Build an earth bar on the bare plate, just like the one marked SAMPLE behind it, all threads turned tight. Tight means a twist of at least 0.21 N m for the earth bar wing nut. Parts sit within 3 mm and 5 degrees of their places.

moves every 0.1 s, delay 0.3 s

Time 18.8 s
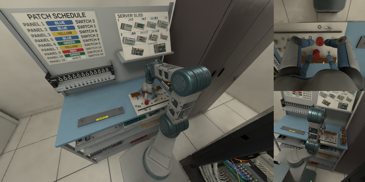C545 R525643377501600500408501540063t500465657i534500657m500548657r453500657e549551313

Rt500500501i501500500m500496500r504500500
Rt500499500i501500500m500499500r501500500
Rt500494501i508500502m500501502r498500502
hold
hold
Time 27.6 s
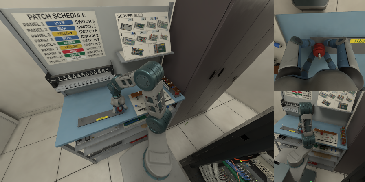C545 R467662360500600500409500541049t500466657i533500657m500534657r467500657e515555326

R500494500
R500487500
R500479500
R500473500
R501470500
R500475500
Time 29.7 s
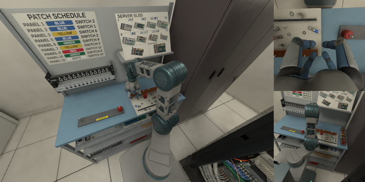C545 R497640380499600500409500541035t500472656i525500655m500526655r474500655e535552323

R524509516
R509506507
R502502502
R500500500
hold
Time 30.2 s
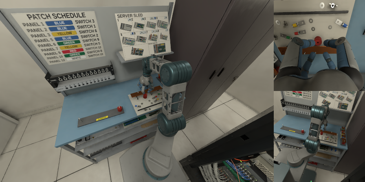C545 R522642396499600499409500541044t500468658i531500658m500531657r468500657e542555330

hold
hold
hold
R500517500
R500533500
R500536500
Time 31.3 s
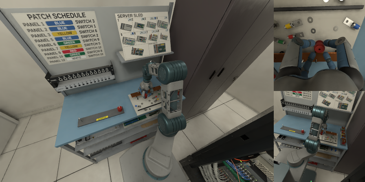C545 R523658396500600500409500541044t500468658i532500658m500531657r468500658e541557336

R500503500
hold
hold
hold
Rt500512500i488500500m500489501r512500500
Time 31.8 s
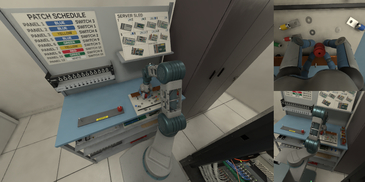C545 R523662396500600500409500541044t500468658i532500658m500531657r468500658e540558338

hold
Rt500508500i492500500m500492500r508500500
Rt500503498i494500497m500494497r506500497
Rt500503496i493500495m500493495r507500495
hold
R500500500t500503498i494500497m500495497r505500497
hold
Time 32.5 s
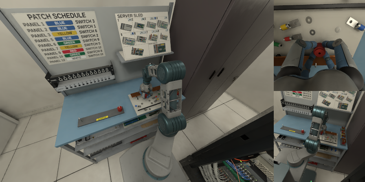C545 R523662396500600500409500541031t500476659i525500659m500526659r475500659e540558338

Rm500496498r505500498
R500498500
R500496500t500503499m500495498
R500483500i493500497m500494497r507500497
R500465500t500504498i492500496m500493497r508500497
R489454495t500505498i491500496m500492496r509500496
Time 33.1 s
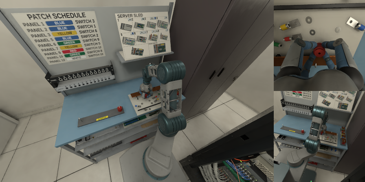C545 R523662396500600500409500541028t500477656i523500656m500524656r476500656e540558337

R471455486t500506498i490500496m500491497r510500496
R453466477t500506497i489500495m500490495r511500495
R441481471t500507497i488500494m500489495r512500494
R435493468t500508497i487500494m500488495r513500494
R434499467i486499493m500487494r514499493e478500496
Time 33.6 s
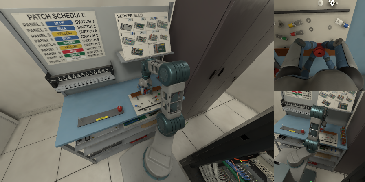C545 R517644394500600500409499541027t500477656i523500656m500523656r477500656e540554329

R434501467t500509496i485499493m500486493r515499493
R435500468i483499492m500484492r516499492
R434500468t500510495i482499491m500483492r517499491
R434500467
R435500467
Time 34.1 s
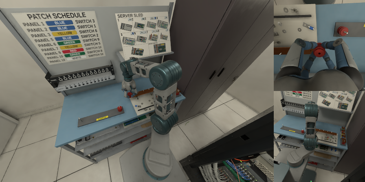C545 R484639377500600500409500541026t500478656i522500656m500523656r478500656e528553324

R435500468
R435500468
R435500468
R435500468
R435500468
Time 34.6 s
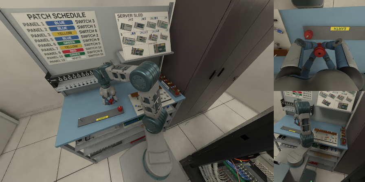C545 R449639360501600500409500541025t500478656i522500656m500522655r478500655e508555324

R435500467
R435500468
R445503473
R462508481
R481509491i482499491r517499492
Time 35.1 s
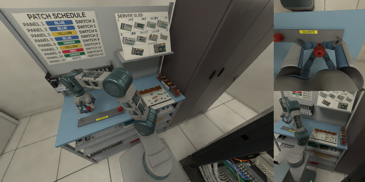C545 R414639342501600500409501541025t500478656i522500656m500522655r478500655e481561320

R494505498500501501500
hold
hold
Ri482499491r518499492
R500499500i482499491r518499492
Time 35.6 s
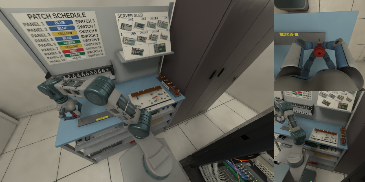C545 R396642333500600500409500542025t500478656i522500656m500522655r478500655e466567316

Ri482499491r518499492
Ri482499491r518499491
Ri482499491r518499491
Ri482499491r518499491
Ri482499491r518499491
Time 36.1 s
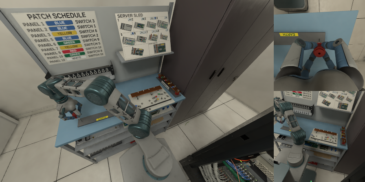C545 R396642333500600500409500542025t500478656i522500656m500522656r478500656e466567316

R500503500i482499491r518499491
R501508501i482499491r518499491
R501511501i482499491r518499491e500505504
R500509500i482499491r518499491
R500506500i482499491r518499491
R500505500i482499491r518498491
R500504501i482498491r518498491
Ri482498491r518498491
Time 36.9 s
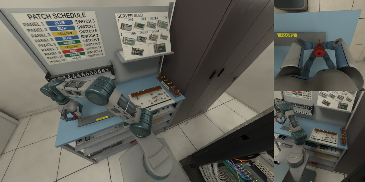C545 R396646333500600500409500542025t500478656i522500656m500522656r478500656e466568317

R501500500i482498491r518498491
Ri482498491r518498491
Ri482498491r518498491
R500505500i482498491r518498491
R500515500i482498491r518498491
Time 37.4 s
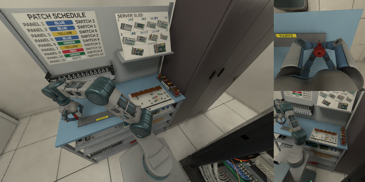C545 R397648334500600500409500542025t500478656i522500656m500522656r478500656e466569318

R500522500i482498491r518498491
R500525500i482498491r518498491
R500523500i482498491r518498491
R500518500i482498491r518498491
R500511500i482498491r518498491
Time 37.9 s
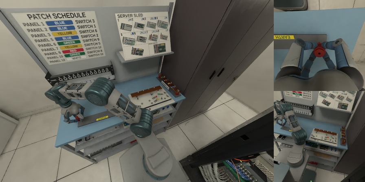C545 R396655334500600500409500542025t500478656i522500656m500522656r478500656e465570318

R500506500i482498491r518498491
Ri482498491r518498490
Ri482498491r518498490
Ri482498491r518498491
Ri482498491r518498491
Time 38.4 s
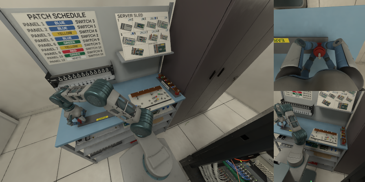C545 R396662334500600500409500542025t500478656i522500656m500522656r478500656e463572319

Ri482498491r518498491
Rt500505498i491499496m500491496r509499496
Rt500499500i499500500m500501500r500500499
Rt500498500i502500500m500502500r498500500
Rt500496500i504500500m500504500r496500500
Rt500489500i512500500m500511500r489500500
Rt500477501i527500501m500527501r473500501
Rt500470502i534500501m500533501r465500501
Rt500474501i526500501m500526501r473500501
Rr485500500
Rt500494500r495500500
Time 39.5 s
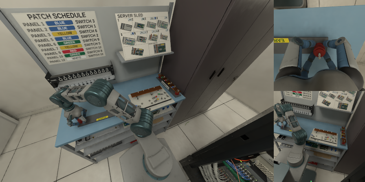C545 R396662334500600500409500542059t500461657i539500657m500539657r461500657e463572319

hold
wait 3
R500498500
R501494500
R500487500
R500479500
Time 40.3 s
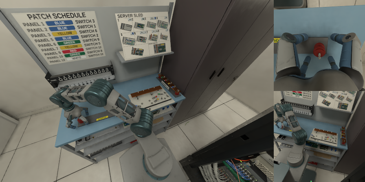C545 R396662334500600500409500542099t500441658i559500658m500559657r441500657e463572319

R500473500
R500469500
R505469502
R513470508
R529477518
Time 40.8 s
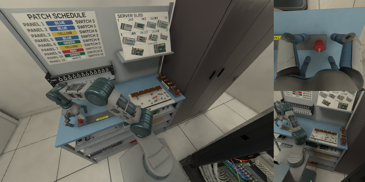C545 R396653334500600500409500542100t500441658i559500658m500559657r441500657e465570318

R545488528
R556496534
R559499536
R559500535500499499500
R559500535
